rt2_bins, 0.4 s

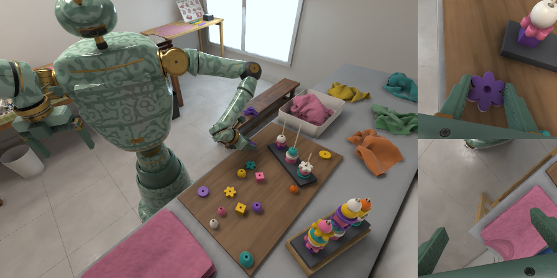R 398 -106 370, 0 0 -100, 0 100 0, 110. L 246 507 57, -13 72 -68, 98 18 1, 43. Base. Camera 867 227 733, -72 10 -68, 22 97 -9

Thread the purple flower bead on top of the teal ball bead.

0 128 128 128 128 128 128 0 161 158 187 127 128 85 175 128 128 128
